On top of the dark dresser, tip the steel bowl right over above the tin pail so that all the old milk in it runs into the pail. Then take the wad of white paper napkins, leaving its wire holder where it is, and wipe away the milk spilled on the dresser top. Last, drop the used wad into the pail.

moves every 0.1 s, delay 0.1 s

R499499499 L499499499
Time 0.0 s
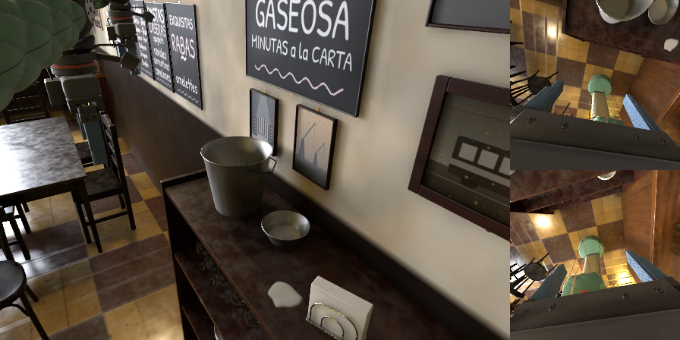C528 R430562379500600500552500415110e434530255 L407555503500600500552500415110e283524518

L501501498
L505505496501500500495
L514513493502501499500
L524521488504502499495
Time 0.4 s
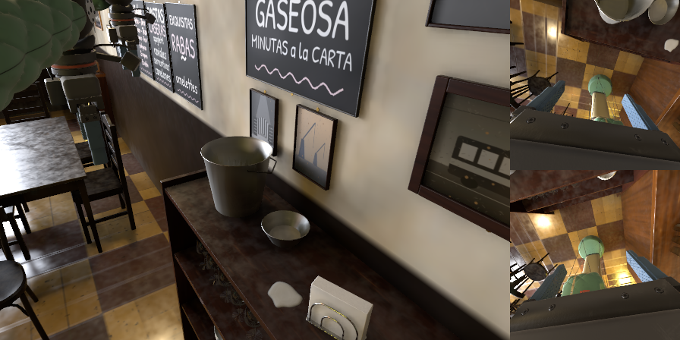C528 R430563380500600500552500415110e435530255 L409556502500600501552501415105e284524518

L534530484505503499500e538497494
L541536480506504499494e545497491
L544539479506504499500e549499490
L544540479506503498495e552502489
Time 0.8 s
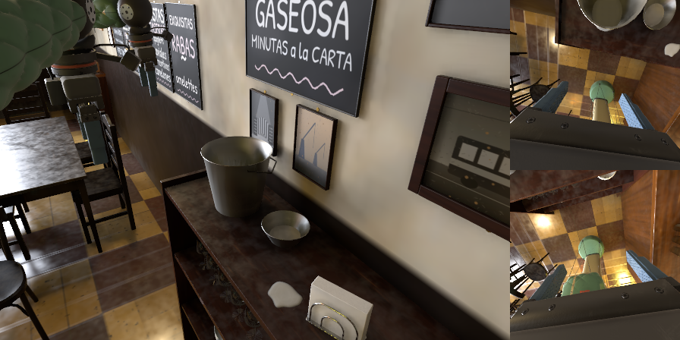C528 R430563380500600500552500415110e435530255 L424570496501600508548507412094e296523515

L544540480506503498500e553503488
L543541481506504498495e555506487
L543540481506504498500e556507485
L543540481506504498494
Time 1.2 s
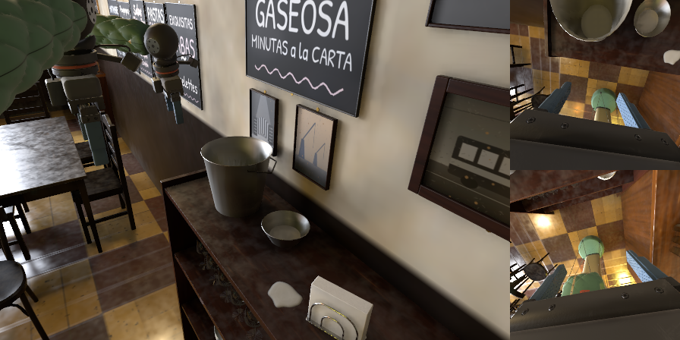C528 R430563379500600500552500415110e434530255 L443588488503599517544514411084e315523510

L543538481506504498500
L545541480507504498495e559514479
L545541480507504498500e559515476
L543539481506503498495e557518476
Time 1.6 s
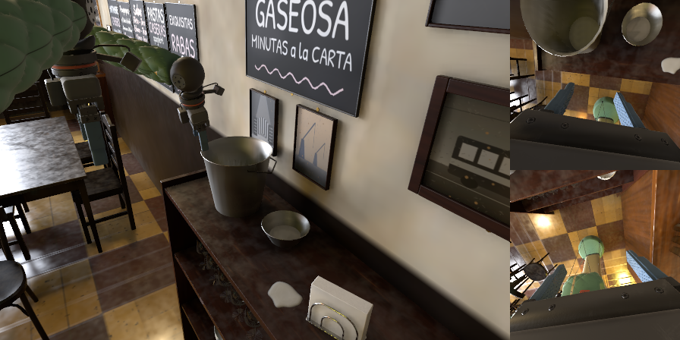C528 R430563379500600500552500415110e434530255 L462605479506596526539521410073e336526503

L543539482506503498500e556522475
L542538483506504497494e555525474
L543540481507504497500
L544539481506504498495e556540478
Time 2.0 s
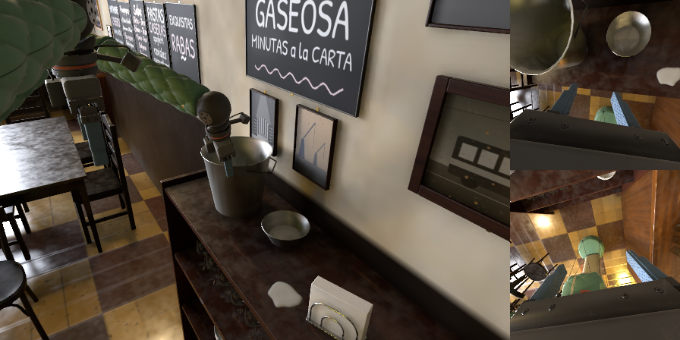C528 R431563379500600500552500415110e434530255 L481622471510594533535528411062e356532493

L545540481506504498500e557549480
L544541482506504498495e553548476
L543540482507503498500
L544539481507503498494
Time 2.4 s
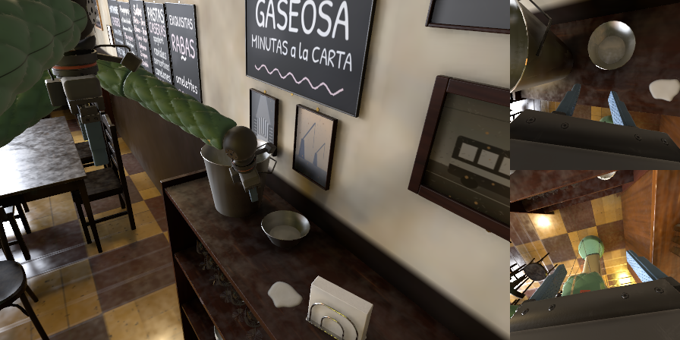C528 R430563379500600500552500415110e434530255 L500639463513590541531535412052e376546484

L544537481507504498500e547551465
L544539481506504498497e545562469
L542541485506504498500e542565467
L537542493505503498500e536568471
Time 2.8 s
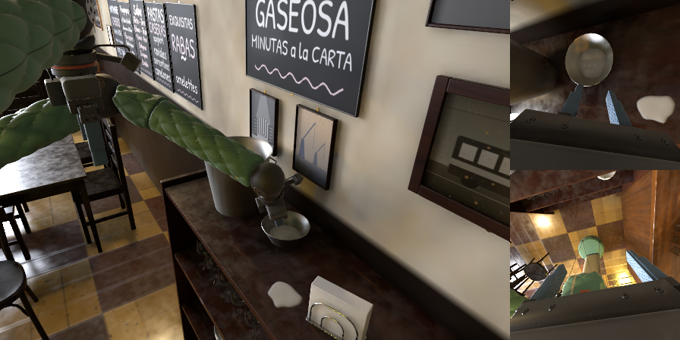C528 R430563379500600500552500415110e434529255 L519656455517586548527543414043e393563471

L529538501504502498500e527565479
L521537509503501498500
L511525512
L504515510501501499500
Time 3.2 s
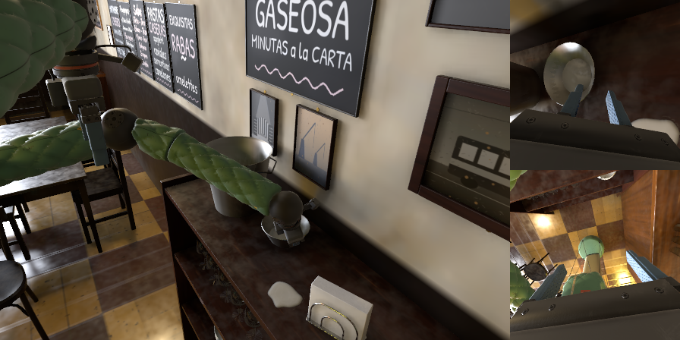C528 R431563379500600500552500415110e434529256 L531673455520583552525547415043e403584463

L500505506
hold
hold
hold
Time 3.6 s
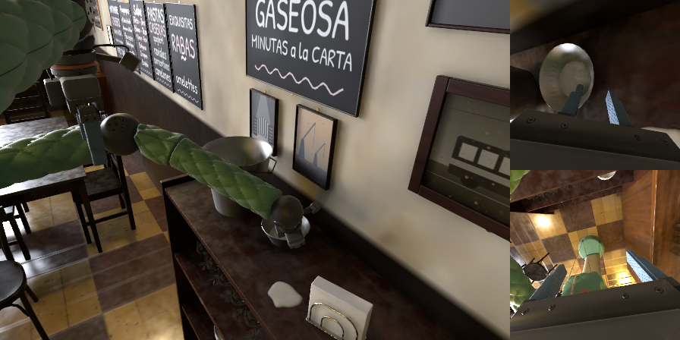C528 R430563379500600500552500415110e434529255 L532676457521583552525547415043e404588463

L499499501
hold
L498499501
L498502503
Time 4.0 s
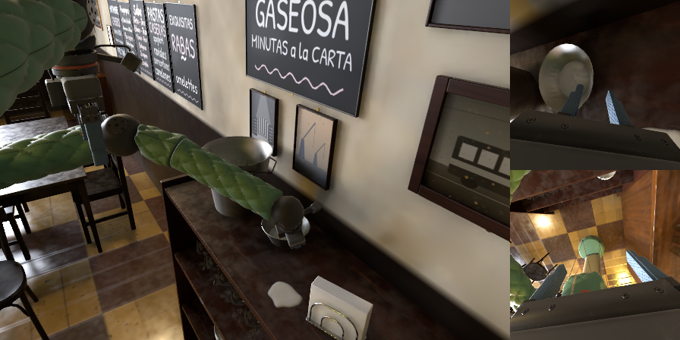C528 R431563379500600500552500415110e434529256 L533676457520583552525547415043e404589463

L500507506e507529495
L502516512e507539497
L504524518e509542493
L505527520e509540489
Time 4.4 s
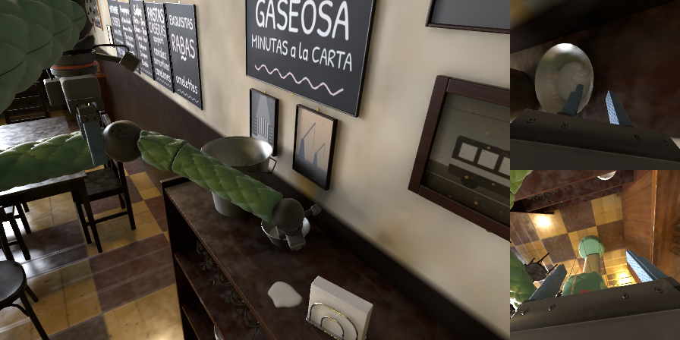C528 R430563379500600500552500415110e434529256 L534681460520583552525547415043e405594464

L504525518
L502518513
L500509508
hold
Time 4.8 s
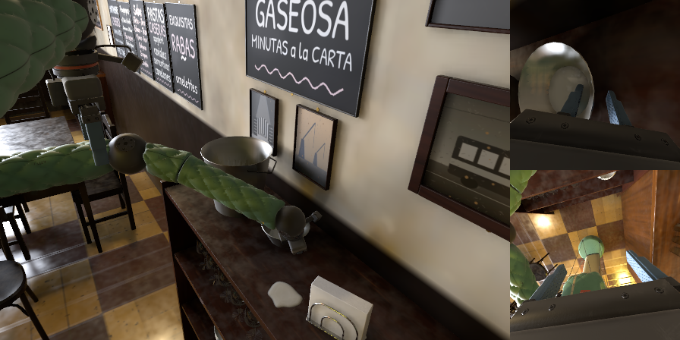C528 R431563379500600500552500415110e434530256 L536691467520583552525547415043e406603464

L497499501
hold
L498499500500499500460
L499498500500499500460
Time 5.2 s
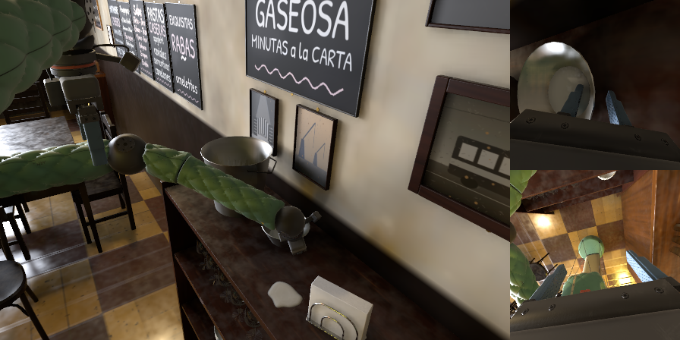C528 R430563379500600500552500415110e434530256 L536692467520583552525547415043e406604464

L499498500500500500460
L498498500500500500475
hold
L498500499
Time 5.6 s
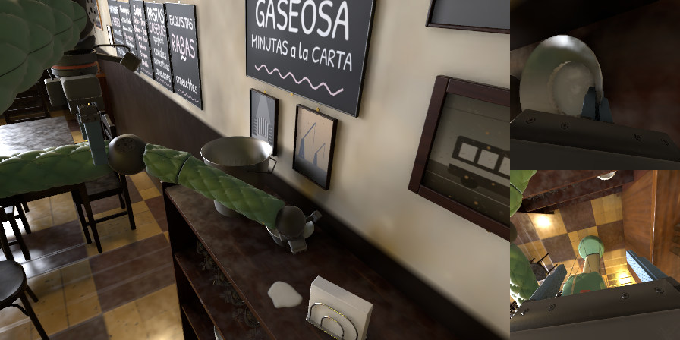C528 R430563379500600500552500415110e434530256 L536691468520583553526547416003e406604464

L498500500499501500500
hold
hold
hold
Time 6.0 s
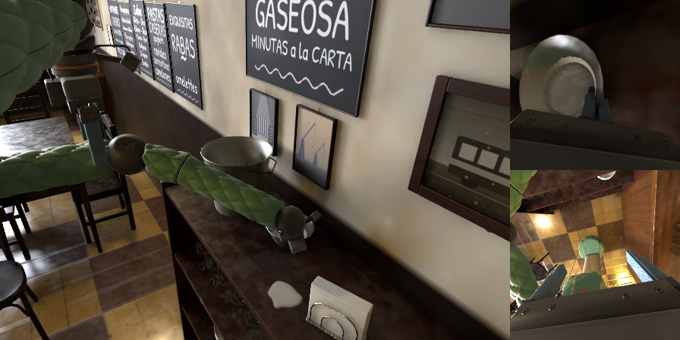C528 R430563379500600500552500415110e434530256 L536691468521582553526547416003e406604464

hold
hold
L498499499
L497497499498501500500
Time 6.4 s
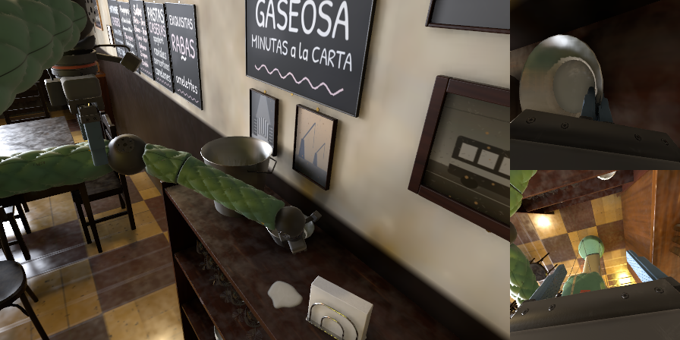C528 R430563379500600500552500415110e434530256 L536691468521582553526547416003e406604464

L495494498497501500500
L491486498495500499500
L489477496495500497500
L487465495495500497500
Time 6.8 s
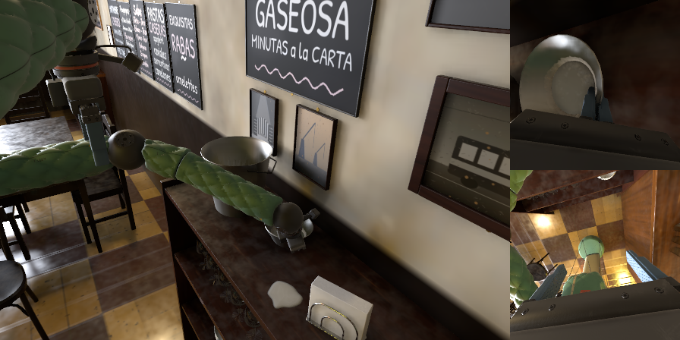C528 R431563379500600500552500415110e434530256 L535689467522585548526542413003e404602467

L486457492495500497500
L488448491497499498500
L492445490498498499500
L497442490500497500500
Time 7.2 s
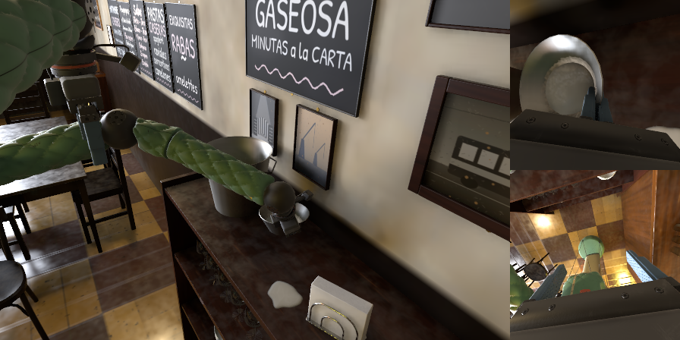C528 R430563379500600500552500415110e434530255 L530671463525587543528536411003e399589476

L501441493500495500500
L501440498501494500500
L498444506501493500500
L493447514501494500500
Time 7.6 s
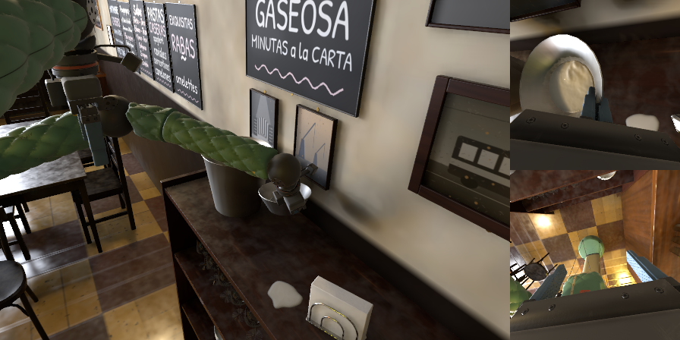C528 R431563379500600500552500415110e434530255 L531648461522587544535535413003e397579473

L487450522500494500500
L482456530500494500500
L478461536499494499500
L474468540498495499500e485490519
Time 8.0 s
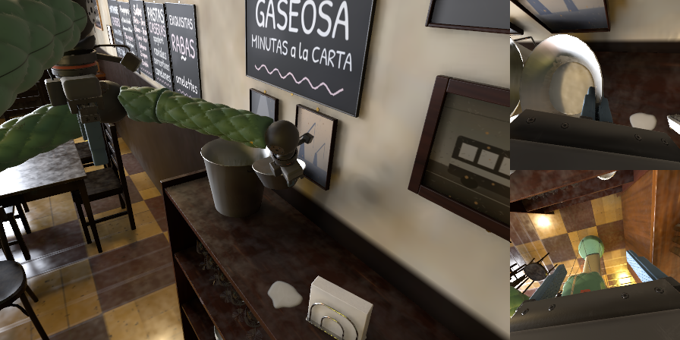C528 R430563379500600500552500415110e434529256 L526630470518587545542535416003e393569476

L471476542497497498500e481492526
L468484543495498497500e477497533
L466489545494498497500
L466492544493499497500
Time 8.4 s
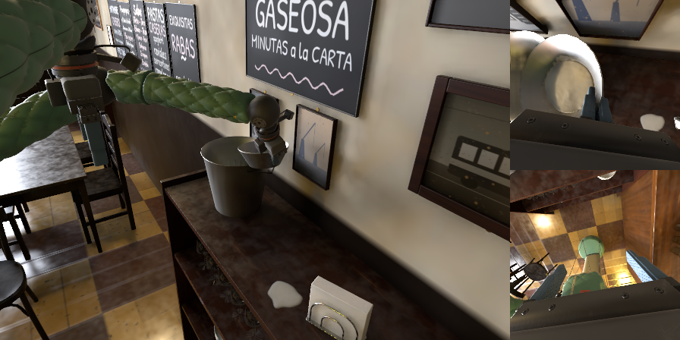C528 R430563379500600500552500415110e434530255 L515621488519589540547528416003e380562490

L468495540494499497500
L472496534495499497500
L477496527496499497500
L484496518497500498500
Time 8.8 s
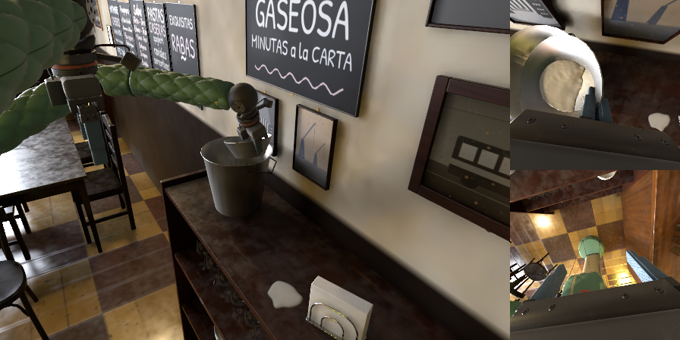C528 R430563380500600500552500415110e434530255 L503620504523592532549518415003e365562507

L490496510
L495497504
hold
hold
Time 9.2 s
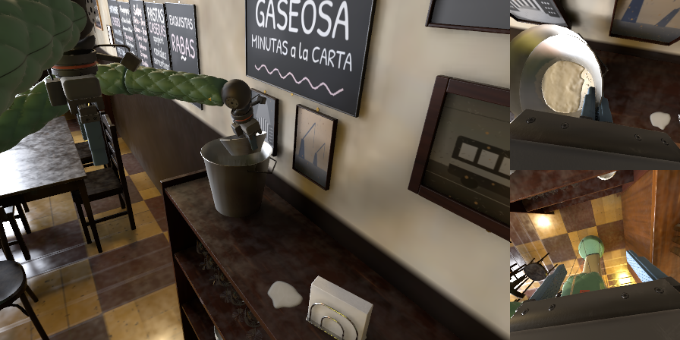C528 R430563379500600500552500415110e434530255 L500620507524592530550515414003e360562512

hold
hold
L497497501
L496497501
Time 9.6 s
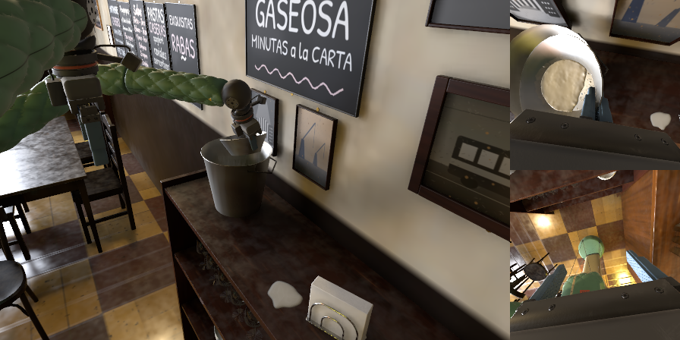C528 R430563379500600500552500415110e434530255 L500620508524592530550515415003e360562512

L495496501
hold
hold
hold
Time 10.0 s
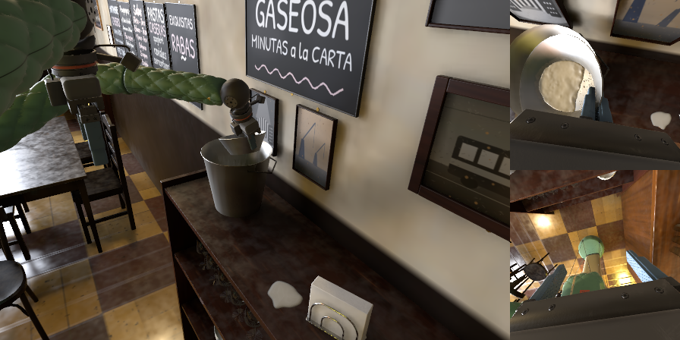C528 R430563379500600500552500415110e434530255 L499619508524592530550515414003e359562513

L498497500
hold
hold
hold
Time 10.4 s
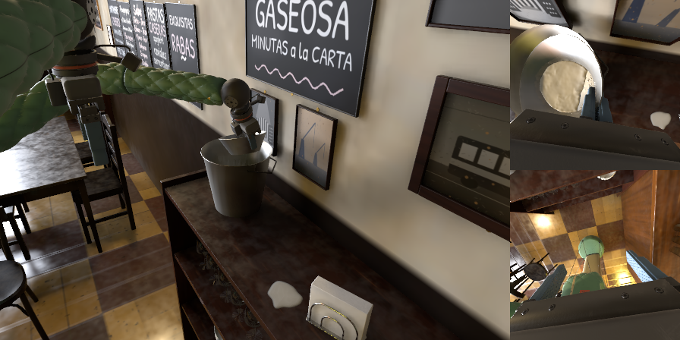C528 R430563379500600500552500415110e434530255 L499619508524592530550515414003e359562512

L496501503500499499500
L495504505499499498500
L493508509495498495500
L492510512492498493500e492518515
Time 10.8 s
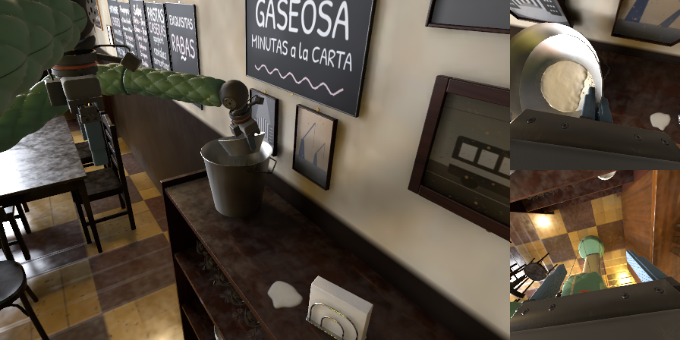C528 R430563379500600500552500415110e434530255 L499621509526592529551513415003e358563514

L491509515489498492500e489521518
L493506512488498492500e490522516
L494502510488498492500e492522514
L495499506490499493500e494520511
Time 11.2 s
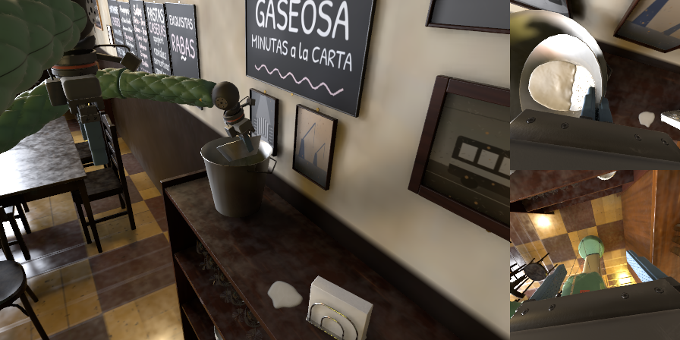C528 R430563379500600500552500415110e434530255 L496625514536592515554493416003e350569522

L496496504491499494500e496518509
L497494502491500495500e498517507
L497493503492500495500e499516506
L497494504492499495500e499515505
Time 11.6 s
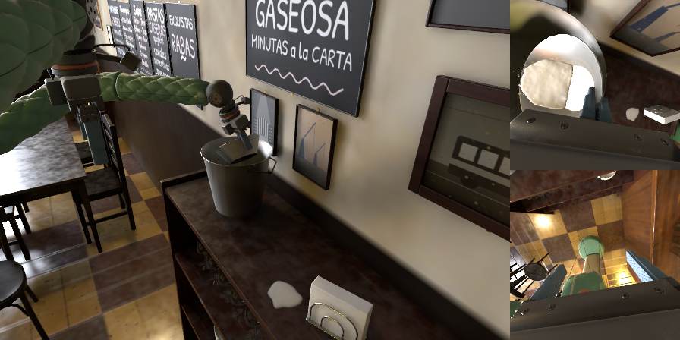C528 R430563379500600500552500415110e434530255 L496624515544590502553476419003e344574528

L496492505492499494500e499513505
L496490504492499494500
L496489504492499495500
L496490504492499495500
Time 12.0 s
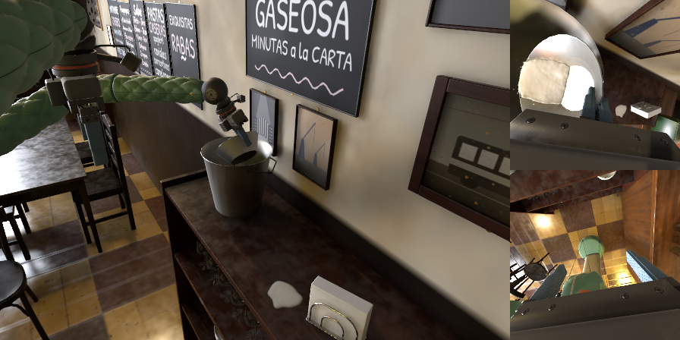C528 R430563379500600500552500415110e434530255 L495621517551586492552462423003e339578532

L496489504492499494500
L496490505492499494500
L496489505492500495500
L496490505492500495500
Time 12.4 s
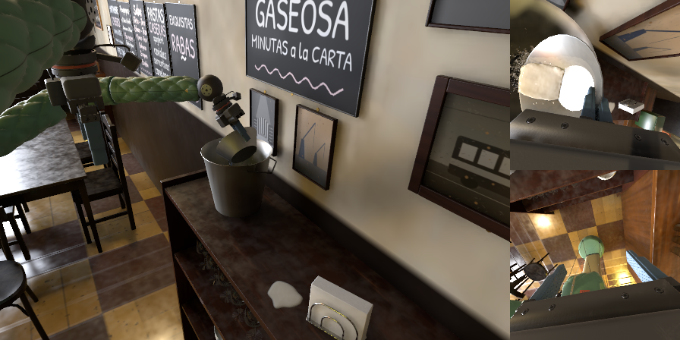C528 R430563379500600500552500415110e434530255 L494618519558580483549449429003e335582535

L495488505491499494500
L495489506490498493500
L494487508488498492500
L492483511486498490500
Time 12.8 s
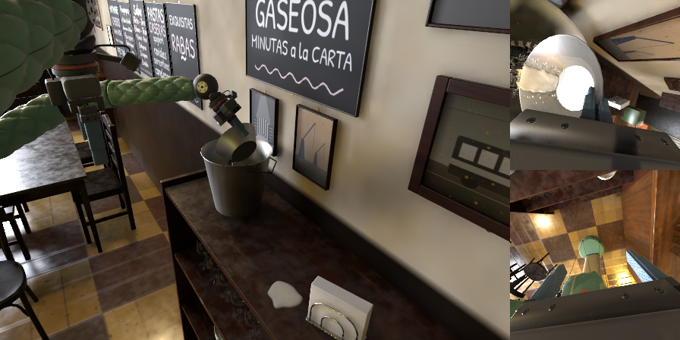C528 R430563379500600500552500415110e434530255 L493614522565572474545436438003e331587538

L489478515482497486500
L486475519478497484500e481537511
L483475522476496482500e480543511
Re505501506 L483475521476496481500e482547509
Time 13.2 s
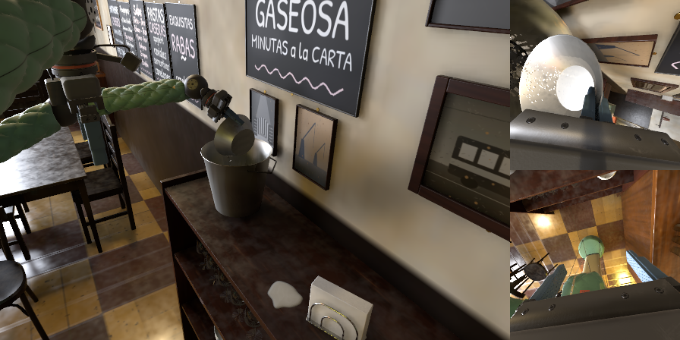C528 R430563379500600500552500415110e434530255 L489606528578548460533414460003e321598543

L483479521476497481500e484552505
L483483521476497481500e488557502
L483488519478497481500e491555500
L483490516479496481500e495556497
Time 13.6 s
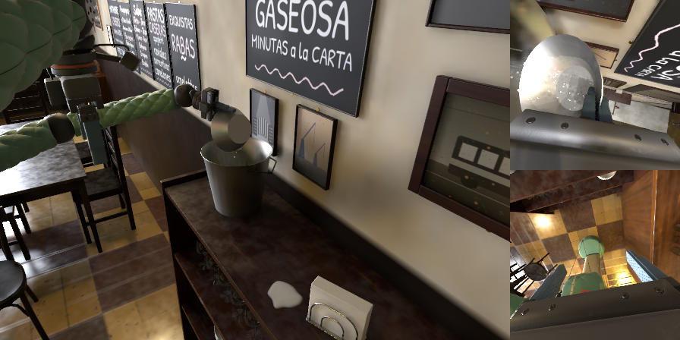C528 R430562380500600500552500415110e435530255 L482598538588511454509401493003e311617547

L484494514479496481500e500565492
L485494513480497482500e506567487
L487497510483498485500e511564483
L490498507487498488500e515557481
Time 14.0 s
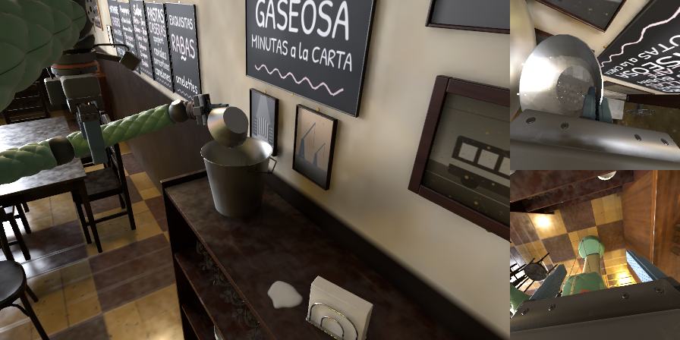C528 R430562380500600500552500415110e434530255 L475596545589476461484404521003e306640545

L495499502493499492500e517540484
L498498499497499496500e515524489
hold
L499497497
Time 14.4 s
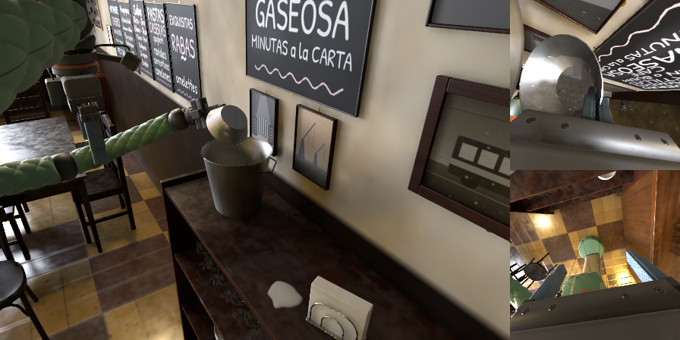C528 R430563380500600500552500415110e435530255 L473596547587465465475408530003e308656540

hold
L499498498499500499500
R499499499
hold
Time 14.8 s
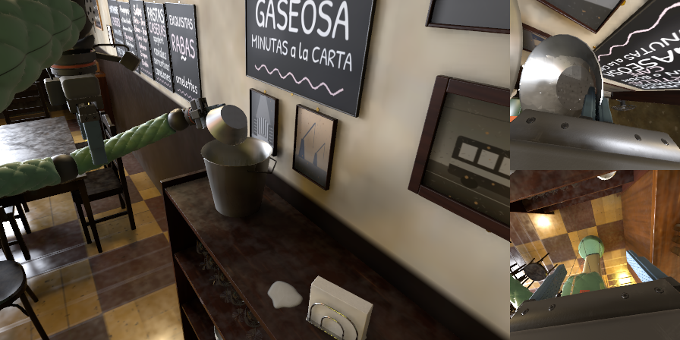C528 R430562380500600500552500415110e434531255 L473596547587464465474408531003e308657540

hold
hold
hold
hold
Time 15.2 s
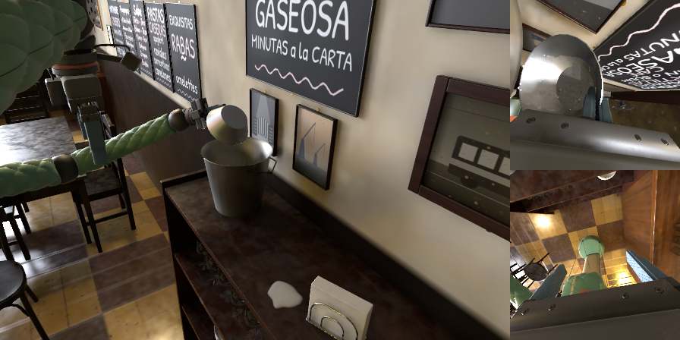C528 R430563380500600500552500415110e435530255 L473596547587464465474408531003e308657540

L499497498
L500497497
L500498496
L500498496
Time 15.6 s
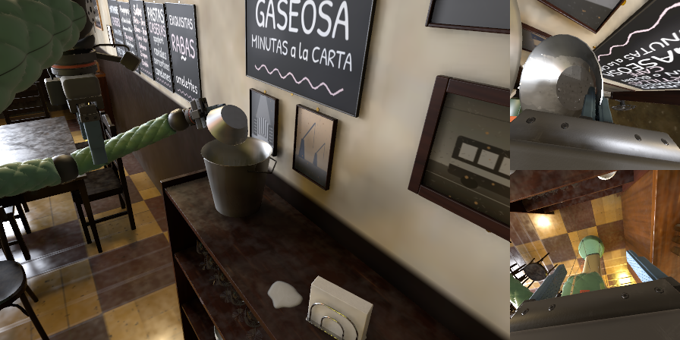C528 R430563380500600500552500415110e435530255 L474596546587464465474408531003e308657540

hold
hold
hold
hold
